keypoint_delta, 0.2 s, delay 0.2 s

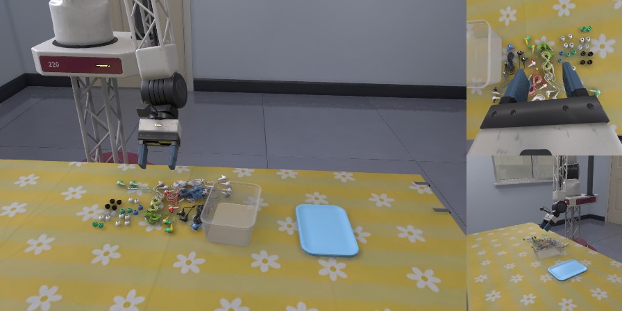R -175 456 771, -3 69 -72, -100 0 4, 60. Camera 558, 1 49 87, 100 -2 0

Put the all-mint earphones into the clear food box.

R499548467469501501529501498
